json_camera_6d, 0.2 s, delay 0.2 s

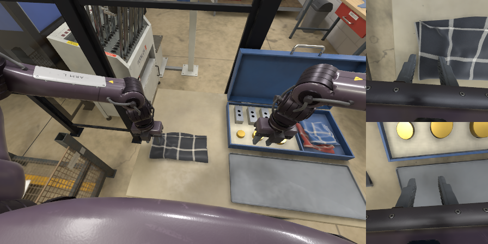R 298 74 573, 0 56 83, 99 10 -7, 38. L -132 81 670, 6 57 82, 99 4 -10, 38. Base. Head 7 56. Camera 647, 0 -56 -83
{"right": {"position": [0.298, 0.074, 0.573], "rotation": [0.122, -0.822, 0.557, 0.993, 0.100, -0.069], "gripper": 0.038}, "left": {"position": [-0.132, 0.081, 0.670], "rotation": [0.091, -0.822, 0.562, 0.994, 0.042, -0.100], "gripper": 0.038}, "base": [0.000, 0.000, 0.000], "head": [0.121, 0.969]}

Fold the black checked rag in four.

{"right": {"position": [0.298, 0.074, 0.573], "rotation": [0.122, -0.822, 0.556, 0.993, 0.100, -0.069], "gripper": 0.038}, "left": {"position": [-0.133, 0.088, 0.685], "rotation": [0.076, -0.827, 0.557, 0.995, 0.026, -0.098], "gripper": 0.042}, "base": [0.000, 0.000, 0.000], "head": [0.120, 0.969]}
